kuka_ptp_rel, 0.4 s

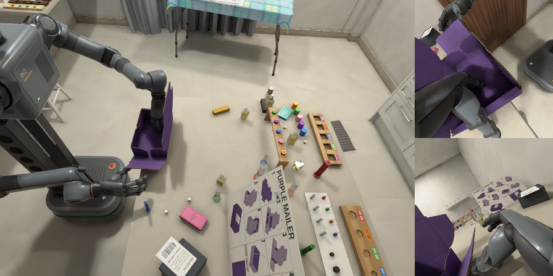R joints -30 35 -4 123 51 -4 51, 494 -290 80, 61 74 -28, 79 -58 19, 81, tips 16 -3 124, 28 95 124, 6 95 125, -17 96 121. L joints 41 27 -42 96 58 -90 -37, 540 52 36, 3 33 -94, 2 94 33, 95, tips 17 9 123, 29 -102 125, 6 -103 124, -18 -102 121. Torso joints 654. Base. Camera 719 -745 941, 6 60 -80, 100 -2 6

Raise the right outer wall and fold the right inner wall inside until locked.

R: PTP_REL {A1 4.52, A2 4.00, A3 0.09, A4 3.75, A5 4.12, A6 -10.13, A7 2.86}
R: GRIP(78.9)
R: SET_thumb({thumb_x 0.9, thumb_y 1.0, thumb_z -0.4})
L: PTP_REL {A1 0.07, A2 -0.02, A3 0.01, A4 0.01, A5 0.02, A6 -0.08, A7 0.05}
L: GRIP(95.9)
